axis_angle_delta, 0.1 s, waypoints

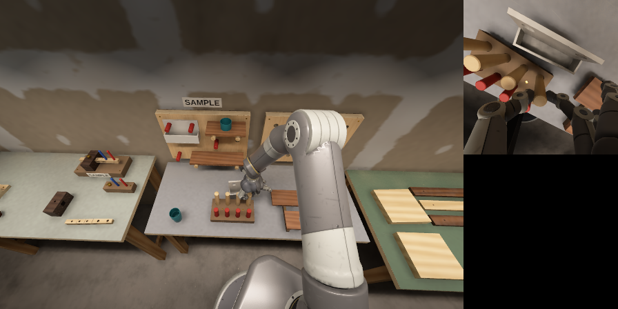R 459 321 152, 0 0 -100, 83 -56 0, 18, tips 0 -23 175, 30 115 165, 0 18 177, -30 115 165. Base. Head 28 50. Camera 8 193 1045, 57 30 -77, 47 -88 0

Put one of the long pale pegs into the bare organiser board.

position: -0.1 0.2 0.0; gripper: 0.4; thumb: 0.0 2.8 -1.4; index: 0.0 -0.5 0.4; middle: 0.0 -4.3 -2.5; ring: 0.0 -0.5 0.4
base: -0.1 0.0 0.0
